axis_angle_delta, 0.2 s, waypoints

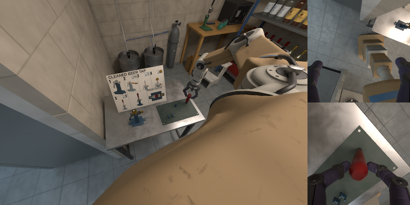R 279 -593 104, 0 0 -100, -94 -34 0, 27, tips 0 -22 146, 0 21 147. L 372 221 614, 0 0 -100, 0 -100 0, 126, tips 0 75 146, 0 -74 147. Base. Head -40 54. Camera 70 -50 735, 44 -38 -81, -65 -76 0

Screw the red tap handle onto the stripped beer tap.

right position: 0.0 0.0 0.0; gripper: 0.8; thumb: 0.0 2.1 -0.9; index: 0.0 -3.2 -1.6
left position: 0.0 0.0 0.0; rotation: -0.73 -0.68 0.07 0.1
base: 0.0 0.0 0.0
